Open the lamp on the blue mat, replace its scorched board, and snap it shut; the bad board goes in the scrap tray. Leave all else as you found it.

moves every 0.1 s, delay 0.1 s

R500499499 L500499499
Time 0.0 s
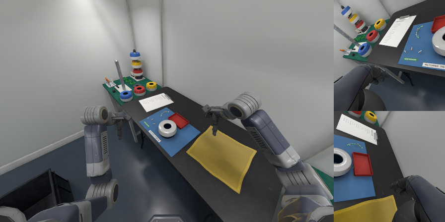C541 R560604348500600500499500600096t515488623i521606624m504606625r487607622l472604602e610598282 L444619351500600500501500400096t515512623i521394624m504394625r487393622l472396602e445627278 E500541

E499510
E496534
L499500499 E492561
E490577
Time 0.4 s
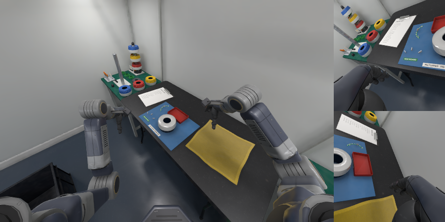C545 R559603349500600500498500600096t515488623i521606624m504606625r487607622l472604602e609597284 L443617352500600500502500400096t515512623i521394624m504394625r487393622l472396602e445626278 E499545

E490571
E494547
hold
hold
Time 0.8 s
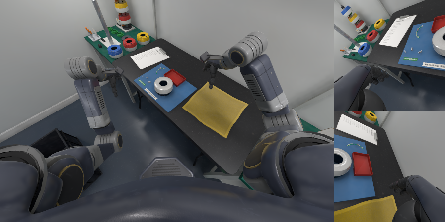C561 R554598355500600500494500600096t515488623i521606624m504606625r487607622l472604602e607592291 L438612353500600500506500400096t515512623i521394624m504394625r487393622l472396602e443621280 E497561

hold
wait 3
R499500499 L500500499
R499504499e500505500 L500504499e500505500
R500510499e500511500 L500510499e500510501
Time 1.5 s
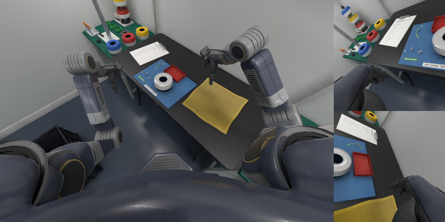C562 R554598355500600500494500600096t515488623i521606624m504606625r487607622l472604602e607592292 L438612354500600500506500400096t515512623i521394624m504394625r487393622l472396602e443621280 E497562

R500511499e500512501 L500511499e500512501
R500506499e500507501 L500506499e500507501
hold
hold
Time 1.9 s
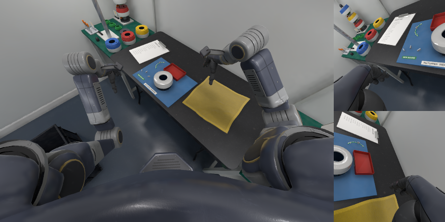C562 R554598355500600500494500600096t515488623i521606624m504606625r487607622l472604602e607592292 L438612354500600500506500400096t515512623i521394624m504394625r487393622l472396602e443620280 E497562

hold
hold
hold
B501502497
B504508491
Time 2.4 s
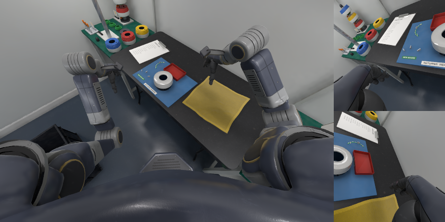C562 R554598355500600500494500600096t515488623i521606624m504606625r487607622l472604602e607592292 L438612354500600500506500400096t515512623i521394624m504394625r487393622l472396602e443621280 E497562

B509516482
B513523474
B517530467
B521536460
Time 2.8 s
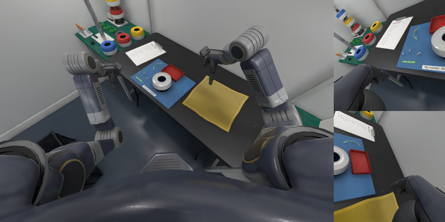C562 R554598356500600500494500600096t515488623i521606624m504606625r487607622l472604602e607592293 L438612354500600500506500400096t515512623i521394624m504394625r487393622l472396602e443621279 E497562

B524542452
B527546447
B530550442
B532553438
